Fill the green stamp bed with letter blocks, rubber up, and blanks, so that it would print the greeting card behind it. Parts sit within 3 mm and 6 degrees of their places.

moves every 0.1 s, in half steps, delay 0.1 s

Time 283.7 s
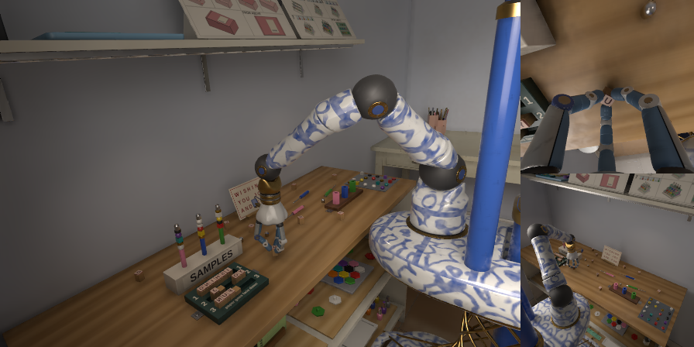C519 R498630464500600500600500505015t500486645i515507646m486506646e559523432

R500490500m510497496
R498480499500498500500
R492462488500490500500
R479448472500480500500
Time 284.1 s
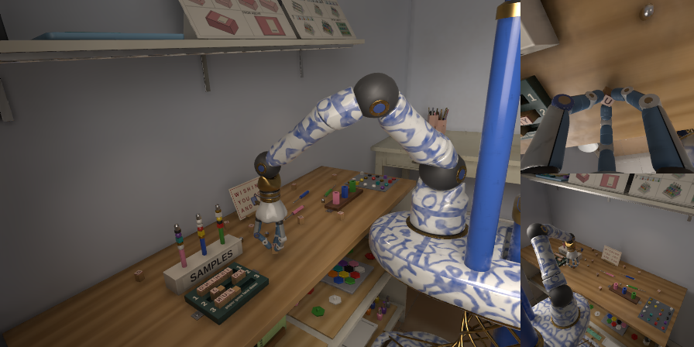C519 R497626463500600500600500508015t500486645i515507646m485507646e560521432

R454448445500464500500
R435462422501450498500
R423478404503442500500
R418488398502440501500
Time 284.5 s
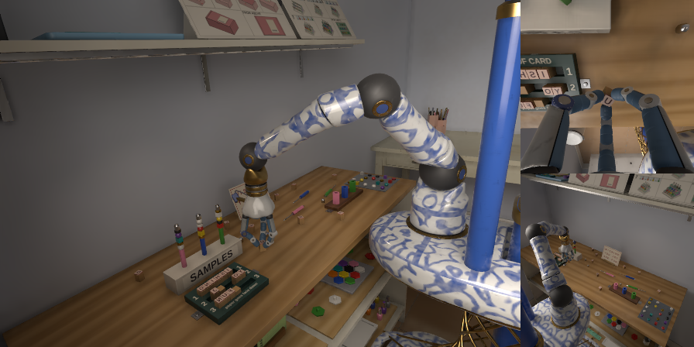C519 R485618448501600502592499539015t500486645i515507646m485507646e558524430

R418498398500440503500
R423508404499444502500
R439522425499456502500m510498496
R459532452499470502500
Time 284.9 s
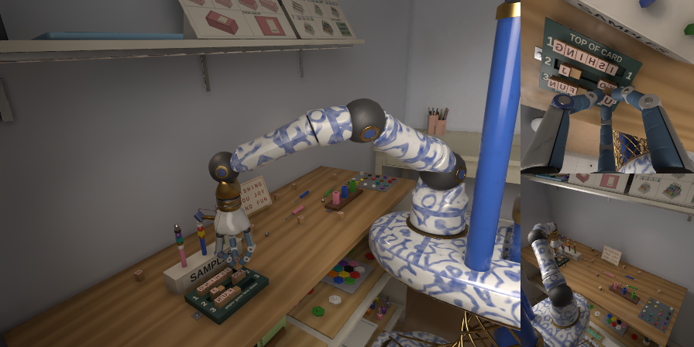C519 R469619429500600502570498571015t500486645i515507646m485507646e549538428

R480530477499484502500
R493522492
hold
hold
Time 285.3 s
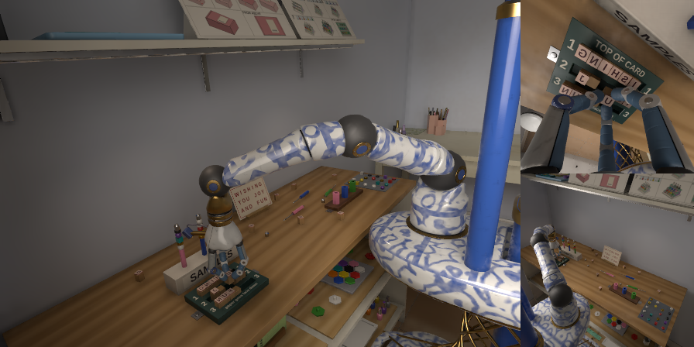C519 R467624426500600502565499576015t500486645i515507646m486507646e547542427

hold
R500500500
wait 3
R499500502
R500502503500502500500
R502504504500504497500
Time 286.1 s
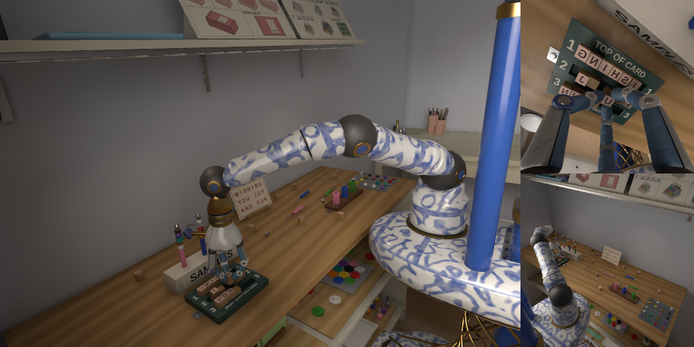C519 R467624426499600502565499576015t500486645i515507646m486507646e546542427

R501506506501506496500
R501508506
R502510504501504498500
R503508503
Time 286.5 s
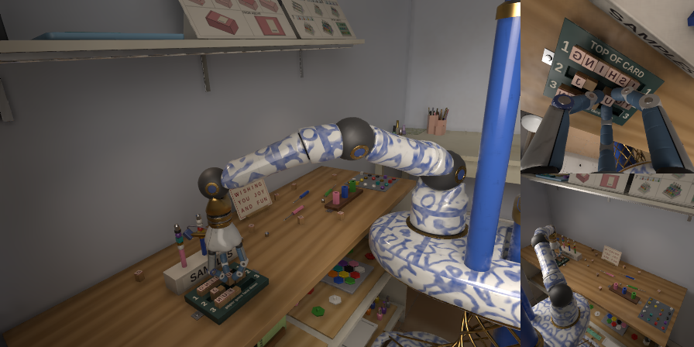C519 R467626427501600502567497574015t500486645i515507646m486507646e545544428

R502508501
R502508501
R502508504
R503506505
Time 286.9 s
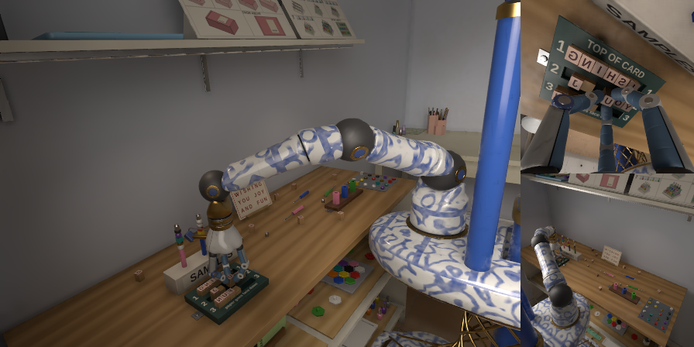C519 R467628428502600502568497573015t500486645i515507646m486507646e545544428

R503502505
R505502504
hold
hold
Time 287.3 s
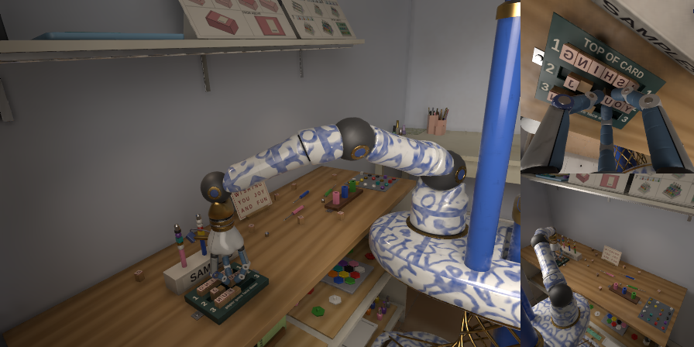C519 R468629428502600502568497573015t500486645i515507646m486507646e546544428

hold
Rt500502499i495499498m505499498
Rt500499500i500499500m501500500
Ri501500500m499500500
R499500502t500498500i502501500m499501500
Rt500498500i502502500m499501500
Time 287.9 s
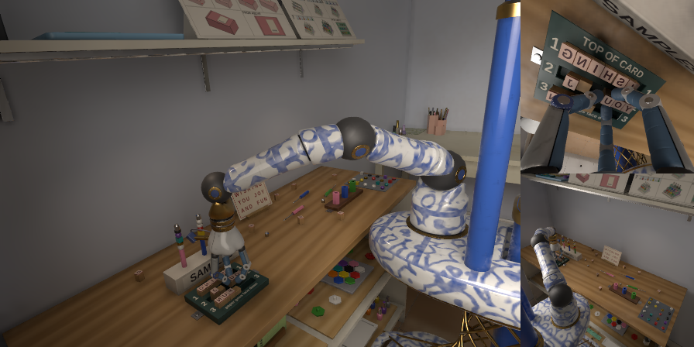C519 R468628428502600503568497573017t500485645i515507646m484507647e546544428

Rt500498500i503502500m499501499
Rm499501499
Ri504502501m500501499
R500496500m500501500
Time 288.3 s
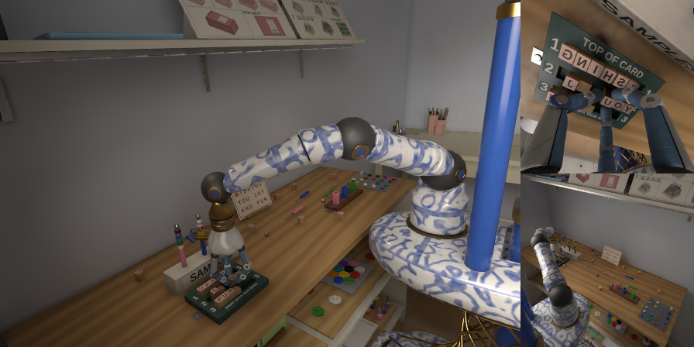C519 R468628429502600503568497573020t500483645i515508645m482508646e546544428

R500492500i505502502
R500484500
R502478501
R502474501t500498500i502501500m498501500
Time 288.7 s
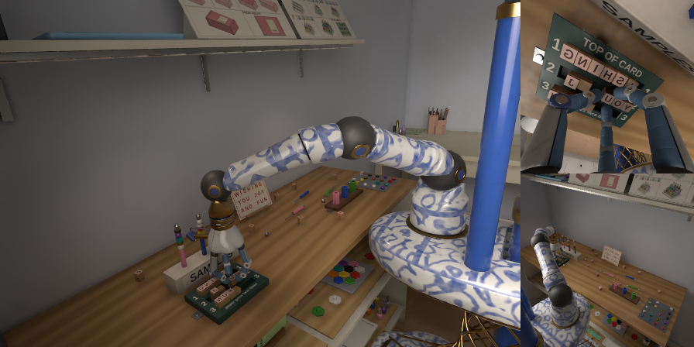C519 R468626429502600503568497573023t500483645i519509646m482509646e546542428

R503476505t500496501i501501500m498502500
R512472523t500495501i500502500e513476500
R528464551500502500500t500496501
R544462579499504502500
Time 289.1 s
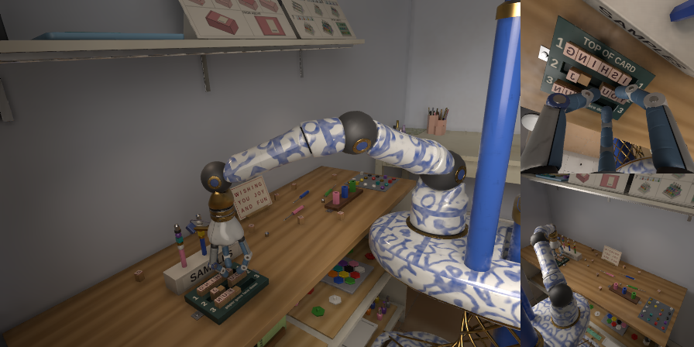C519 R470621432502600502568497573029t500479646i520511646m480511646e549537429

R555470601
R560480610499502502500t500499501m499501501
R563486613502504501500
R565488614502504501500
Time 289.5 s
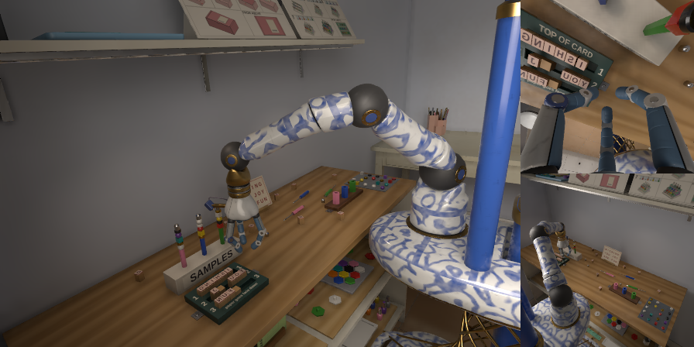C519 R481615452500600501570499572030t500477646i520511646m480511646e557522436

R562490614500504500500
R562492614500504500500
R562494614502504501500
R563494613502504501500e519476541
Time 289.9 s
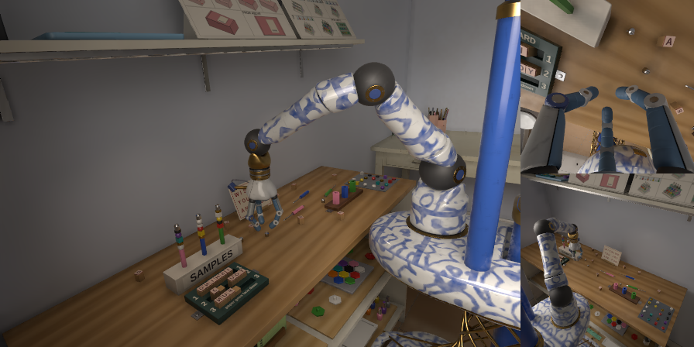C519 R495613476499600501572500570031t500476647i520511646m479512647e563514446

R562496614502504501500
R563496613502504501500
R562496614502504501500
R563496613500504500500
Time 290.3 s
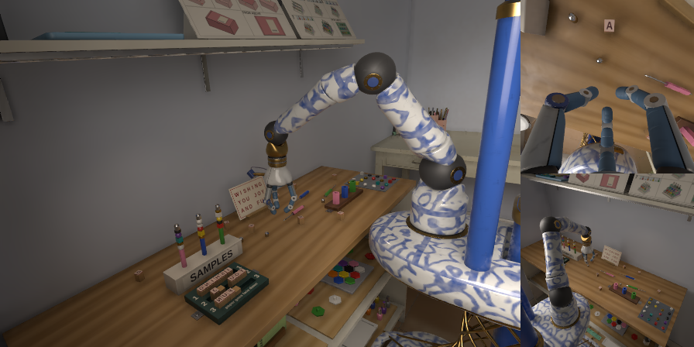C519 R508613499497600501574501568031t500476647i520511646m479512647e567510456

R562498614500504500500
R562500614500504503500
R563500613
R563500613502504501500
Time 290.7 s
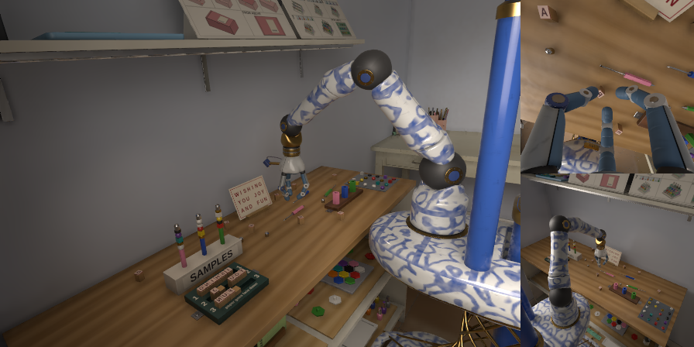C519 R522612523496600501575503566031t500476647i520511646m479512647e568509468

R562500614502504501500
R562500614502504501500
R563502613502504501500e494522565
R562502611502504501500e496526569
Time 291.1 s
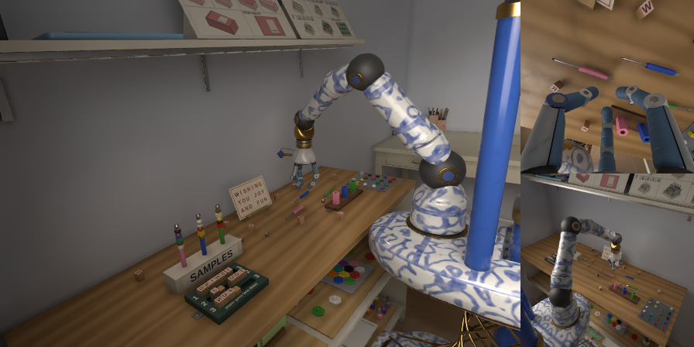C519 R535612546495600501577504563031t500476647i520511646m479512647e568513481

R562504611500504503500e501530572
R563504613
R562504614502504501500
R562506614502504501500
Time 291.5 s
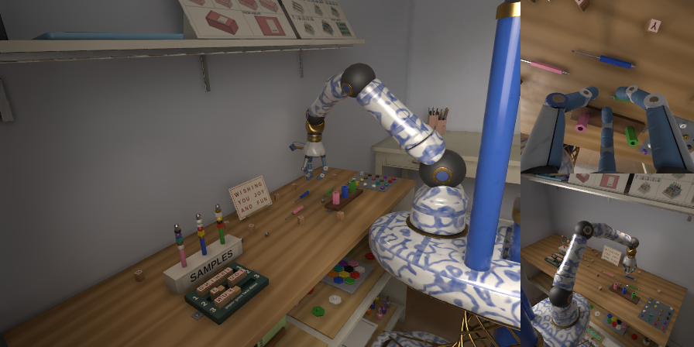C519 R548613570493600500579505562031t500476647i520511646m479512647e569520498

R563508613502504504500
R563510613
R562512611503504503500
R560516610502504501500
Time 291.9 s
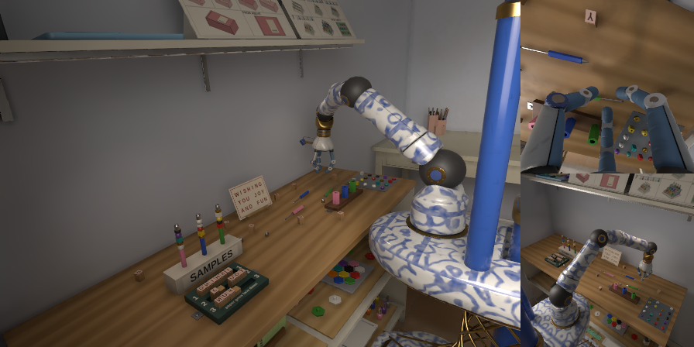C519 R562615593492600501580506560031t500476647i520511646m479512647e575532517

R559522609502504501500
R550526591
R534524560502502504500
R516516531
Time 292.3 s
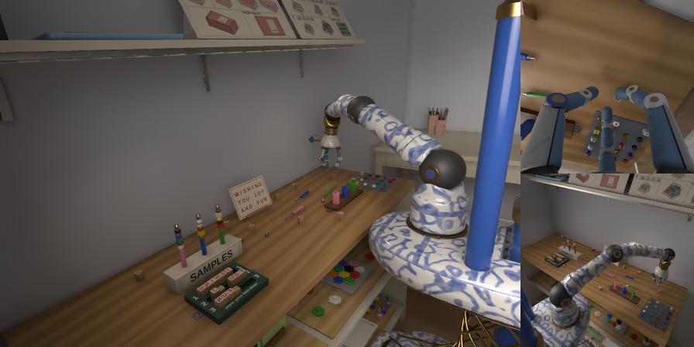C519 R573620613491600500581507558031t500476647i520511646m479512647e586549533

hold
hold
hold
R500500500
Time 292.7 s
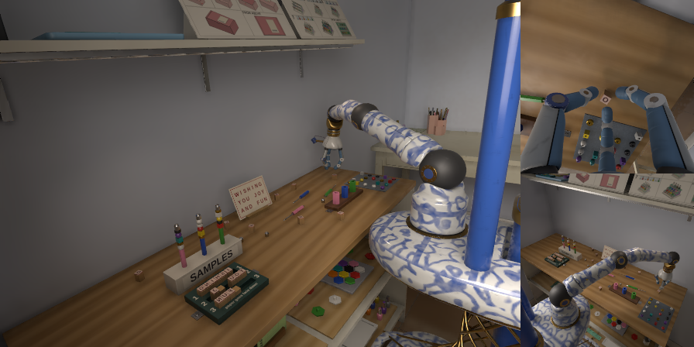C519 R575621616490599501582508557031t500476647i520511646m479512647e587551534

hold
hold
hold
R509498495501502498500
R520498488501504498500
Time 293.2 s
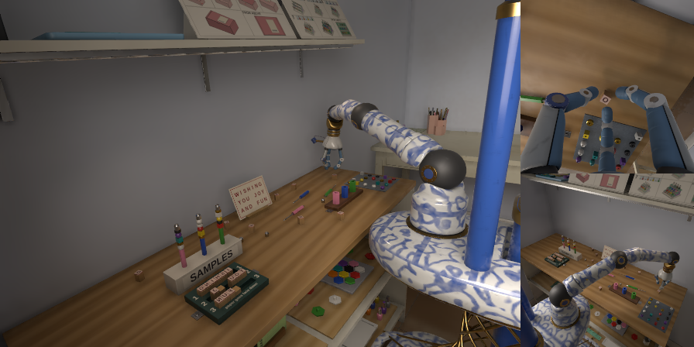C519 R575622615490600502582507557031t500476647i520511646m479512647e587550533

R525498484500506500500
R525500484500506500500
R518500491
R507500495
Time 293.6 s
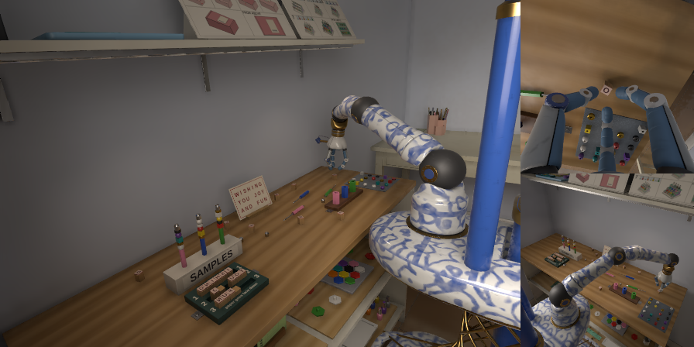C519 R580621612490599502584507554031t500476647i520511646m479512647e586544531

hold
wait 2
R497508500
R496516499
R494524498
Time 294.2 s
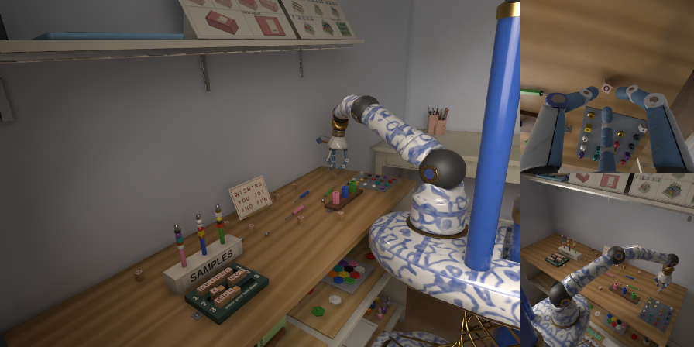C519 R580623612490600502584507554031t500476647i520511646m479512647e586545531

R493530497
R493530497
R496526499
R497520500
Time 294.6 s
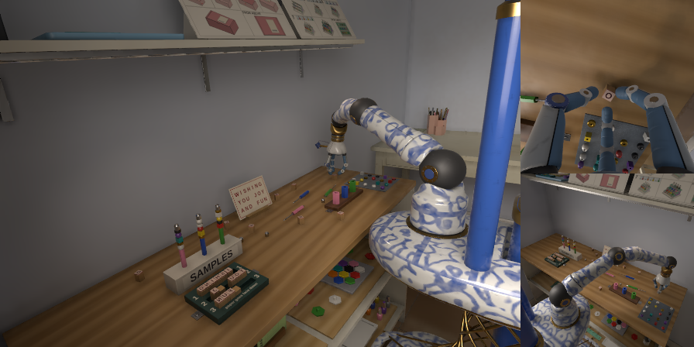C519 R578628612491600502584507554031t500476647i520511646m479512647e585547531

R500514500
hold
hold
hold
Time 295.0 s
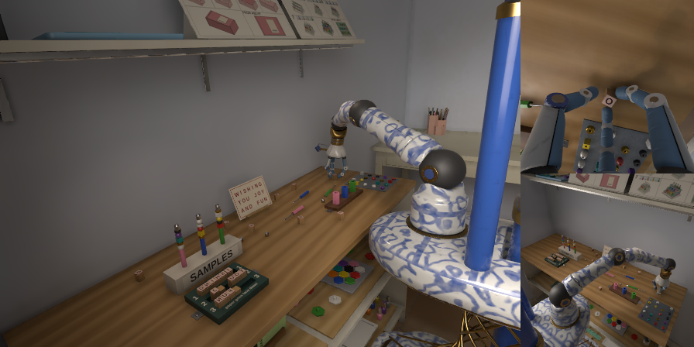C519 R578631612490600502584507554031t500476647i520511646m479512647e585548531

Rt500506500i496498501m506497500
Rt500512500i491495501m511494500
Rt500510500i492495500m509495500
Rt500505498i494496497m506496497
Rt500504496i491496494m509496494
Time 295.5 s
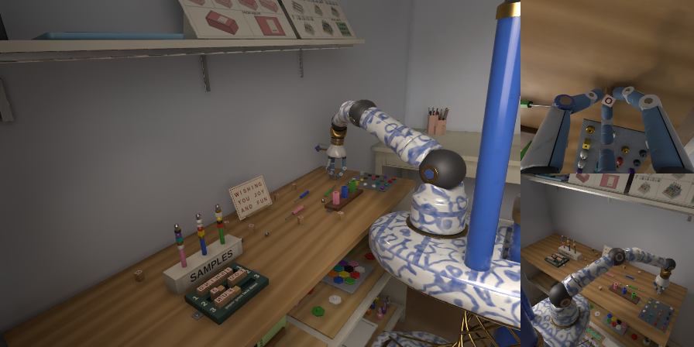C519 R578631612490600502584507554017t500486647i516508648m485508648e585548531

Rt500506496i488495493m512494493
Ri489496494m511495494
Rm511496495
Ri490496495
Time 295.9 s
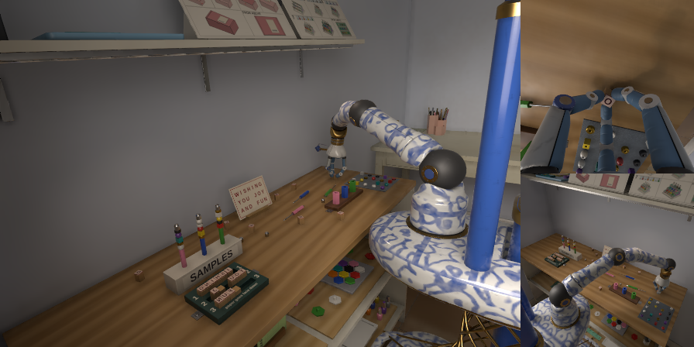C519 R578631612490600502584507554015t500487645i515507646m485507646e585548531

hold
hold
R500492500e494500498
R497480497
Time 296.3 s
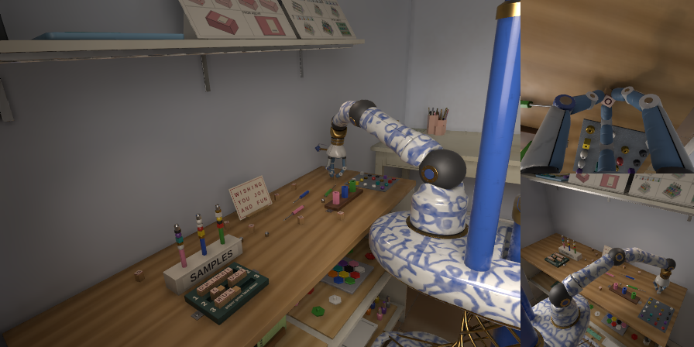C519 R578630612490600502584507554015t500487645i515507646m486507646e584548531

R491460485500498500500
R482446468
R465444438500498500500
R448454412500496500500
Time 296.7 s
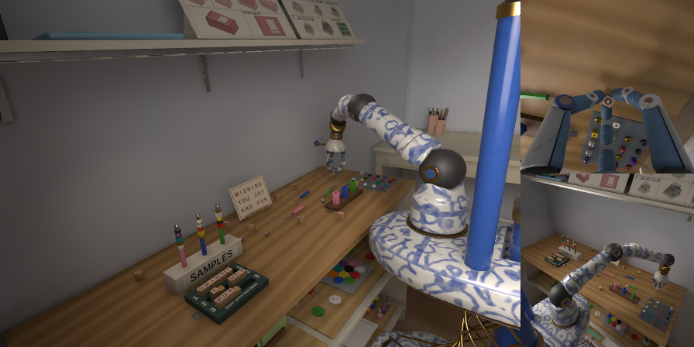C519 R574621605490599502583507555015t500487645i515507646m486507646e580538524

R437466393500494500500
R432476386498494499500
R432484384
R430488382497496497500e472450408
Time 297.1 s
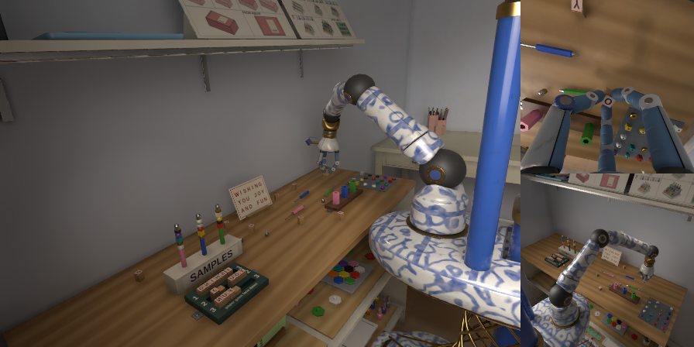C519 R560615583490599503581507558015t500487645i515507646m486507646e573522506

R432490384498494499500
R432492384498494499500
R432494384498496499500
R432494384497496497500
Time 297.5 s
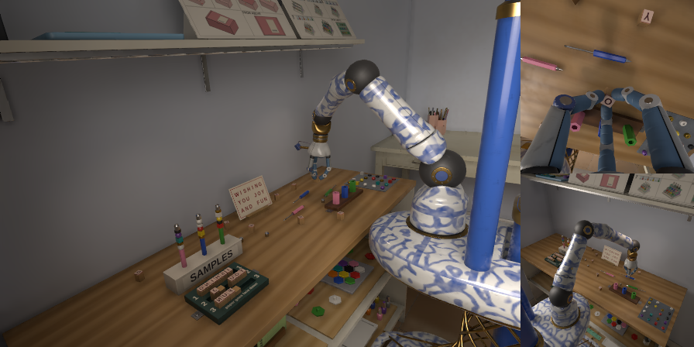C519 R546614559491600503579506561015t500487645i515507646m486507646e571513487

R432496384498496499500
R432498384498494499500m512497494
R432500384498494499500
R431500385497494500500
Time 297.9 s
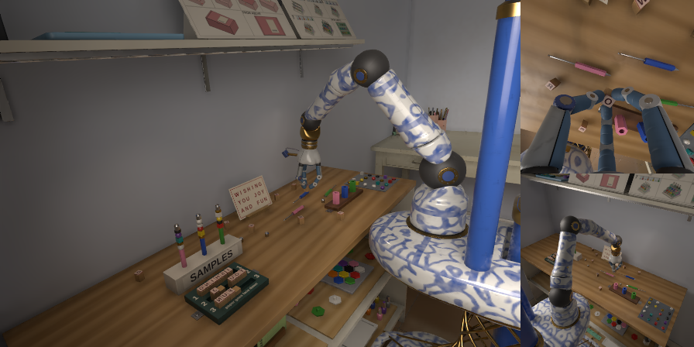C519 R531613535492600502577505564015t500487645i515507646m486507646e571508473

R432500386497496500500e496494441
R432502386498496499500
R431504385498494499500
R432504384
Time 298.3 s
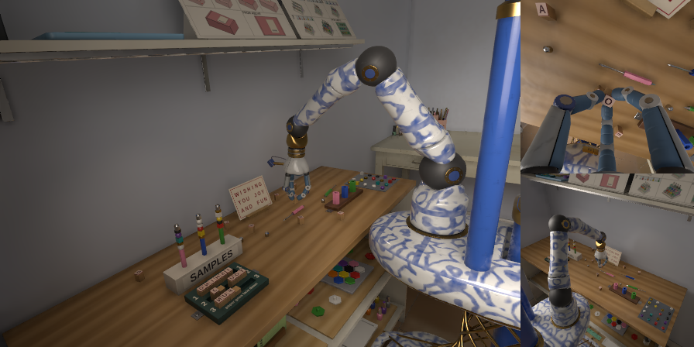C519 R517614511492600501575505566015t500487645i515507646m486508646e570508460

R434506385498496499500i489497496
R434510385498494499500
R434516390499494502500
R439520397499496502500
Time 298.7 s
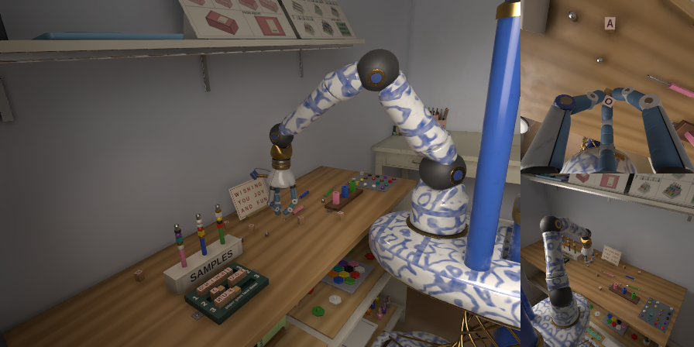C519 R503616487493600501572505569015t500487645i515508646m486508646e567510450

R455520422500496500500
R470516451
R486508479
R497504495
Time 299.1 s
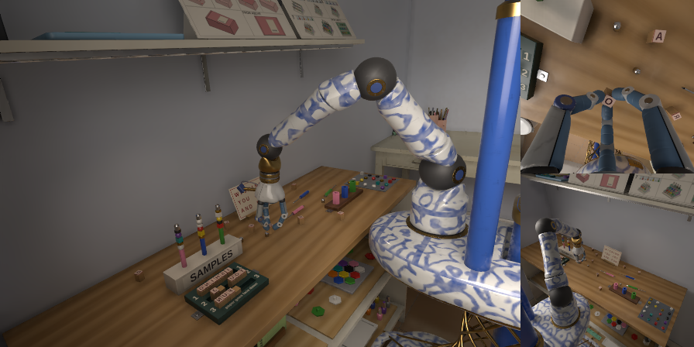C519 R495619476493600501571504570015t500487645i515508647m486508646e563514445

R500500500499500502500t500504498i488497495m511495495
hold
hold
R502500501
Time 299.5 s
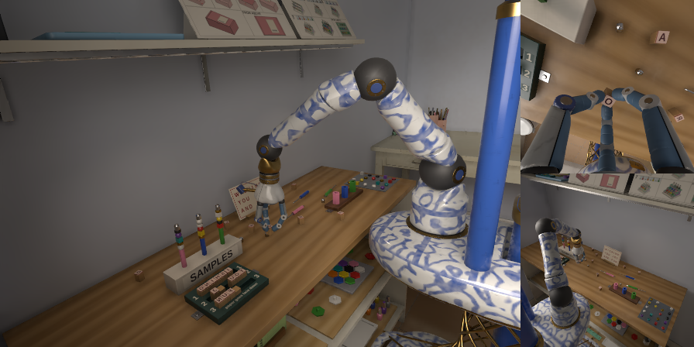C519 R495619475493600501571505570015t500487645i515508646m486507646e563514445

hold
R502500501
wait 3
B501503500
Rm512496494 B503511502
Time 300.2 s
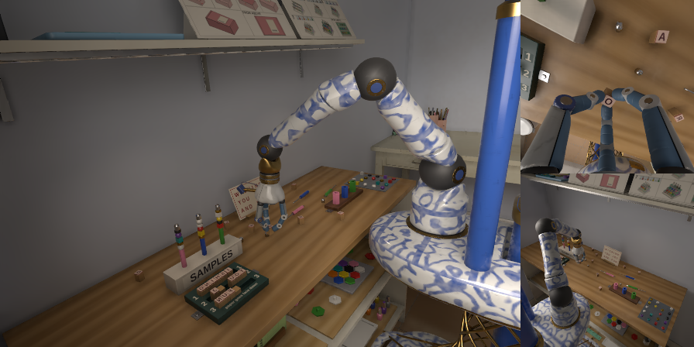C519 R495619476492600501571505570015t500487645i515508646m486507646e563514445

R500500500 B505519503
B505518502
hold
hold
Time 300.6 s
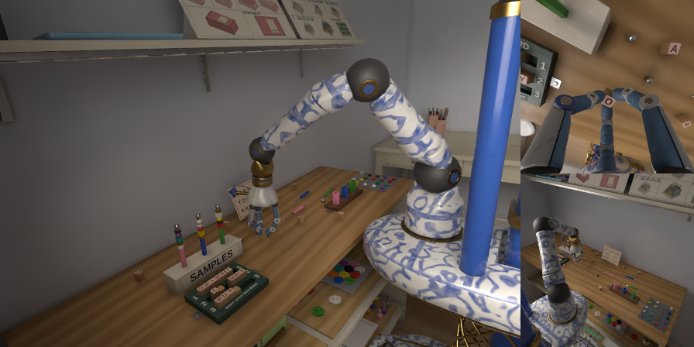C519 R490620471493600501571505571015t500487645i515508646m486508646e558514441

Ri488496494
hold
hold
hold
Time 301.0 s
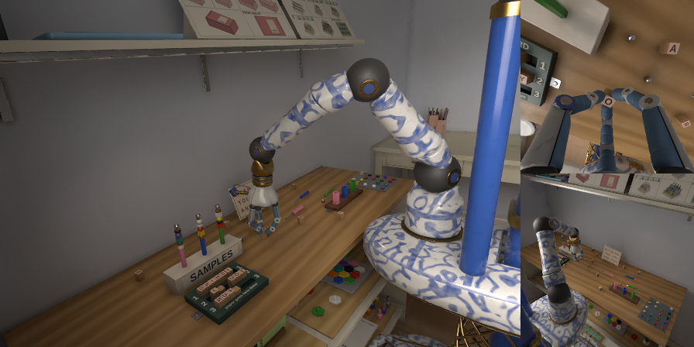C519 R490619472493600501571505571015t500487645i515508646m486507646e558514441

R493494487
R482490468500498500500
R463486437
R446486410500496500500
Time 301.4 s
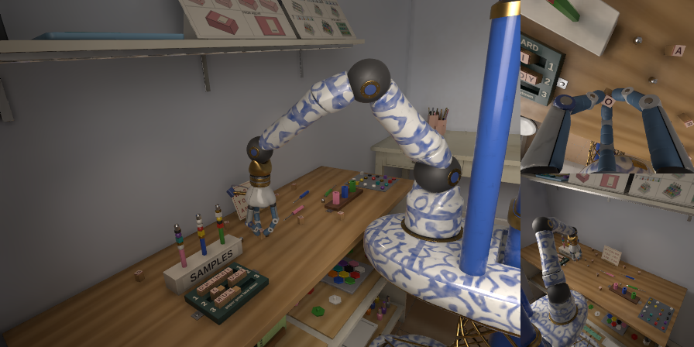C519 R486618465493600501570505571015t500487645i515508646m486507646e557515439

R437492393498496499500
R435496389498494499500
R435498389500494500500
R435500389500496500500
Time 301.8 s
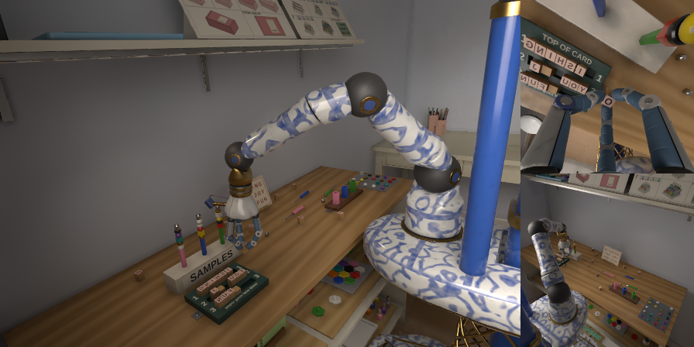C519 R473616443494600501567504574015t500487645i515508646m486507646e552523430

R434502388500496500500
R434504390499494502500t500503498m513497494
R441512398499494502500
R451520414497496500500
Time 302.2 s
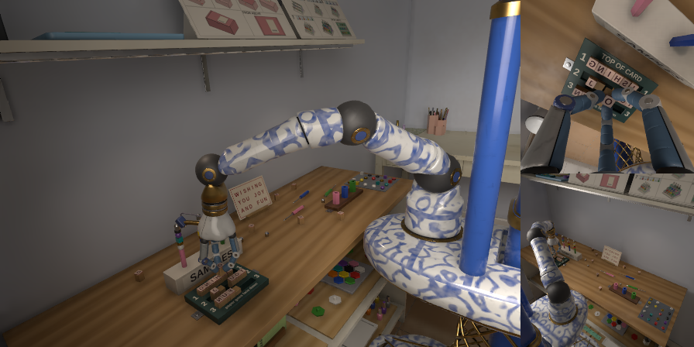C519 R459618420494600501565503576015t500487645i515508646m486508646e543539424

R467522445i489496495
R483518476
R495510493
Ri488497495
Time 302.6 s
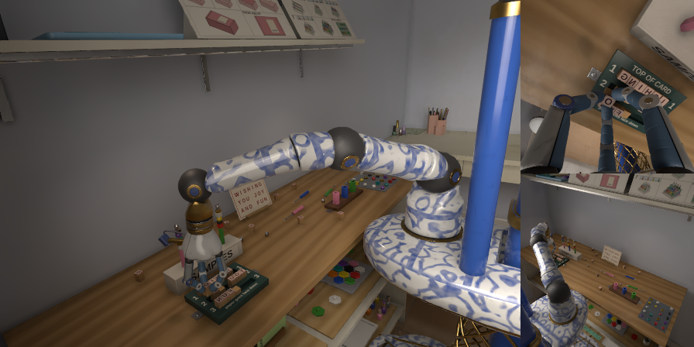C519 R455621413494600500565504576015t500487645i515508646m486508646e539548423

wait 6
Rm513496494
R500498500t500503499
hold
hold
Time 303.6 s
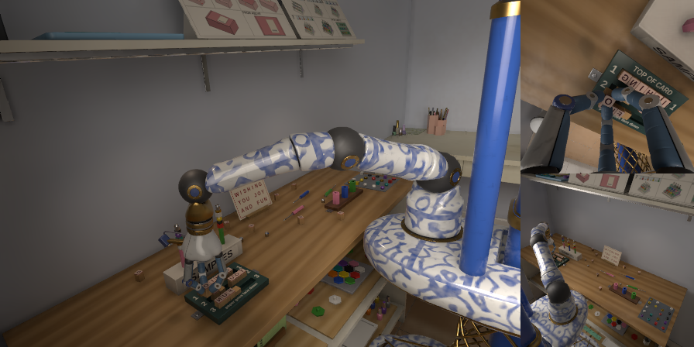C519 R455621413494600500565504576015t500487645i515508646m486508646e539548423

hold
R500500500
R499504502501500498500
R500508503503502500500
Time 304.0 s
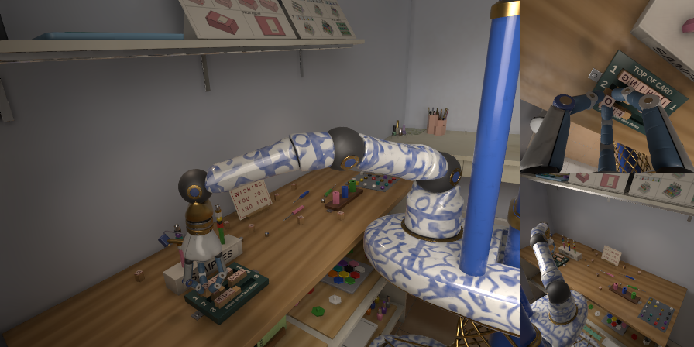C519 R455622413494600500565504576015t500487645i515508646m486508646e538548423

R500510503503504500500
R502508501503504500500
R500510503
R500510503503502500500
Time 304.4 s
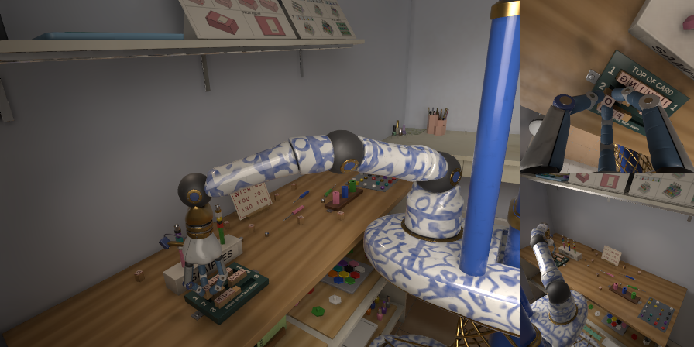C519 R455624413495600502566502575015t500487645i515508646m486508646e538550423

R501510506504504498500
R502510507
R504508508
R507502508
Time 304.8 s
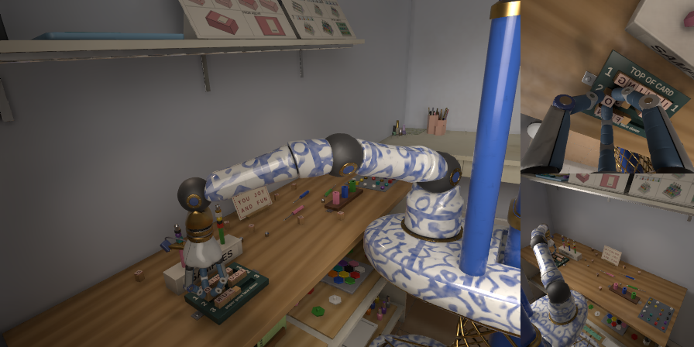C519 R455626414496600504568500574015t500487645i515508646m486508646e538551423

R509500508
R508500509
R508498509
R508498509
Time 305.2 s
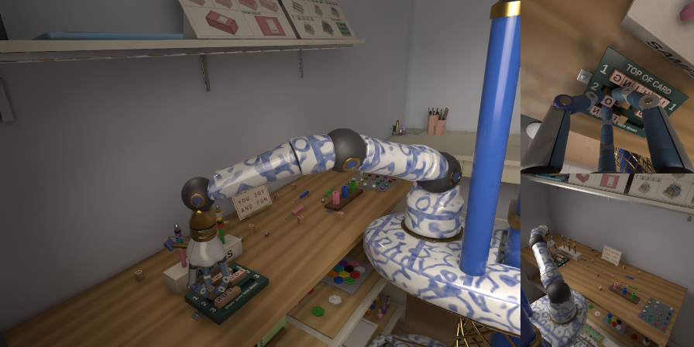C519 R457626416496600504568500574015t500487645i515508646m486508646e539548422

R508500509
R507502508
R505504507
R505506504
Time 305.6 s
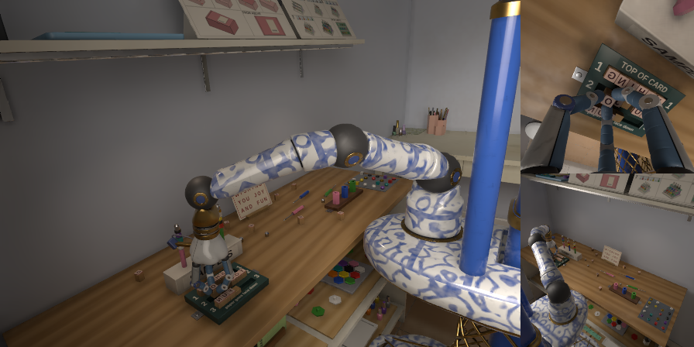C519 R458627418496600504568500574015t500487645i515508646m486508646e540546422

R505504504
R505502504
hold
hold
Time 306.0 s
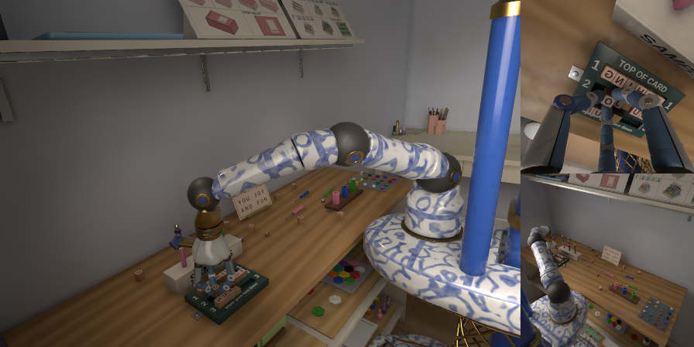C519 R459627418496600504568500574015t500487645i515508646m486508646e541545422

hold
Rt500502499i493499497m507498497
Rt500501500i499500500m501500500
Rt500499500i501500500m499501500
Rt500498500i501501500m499501500
Rt500497500i502501500m498501500
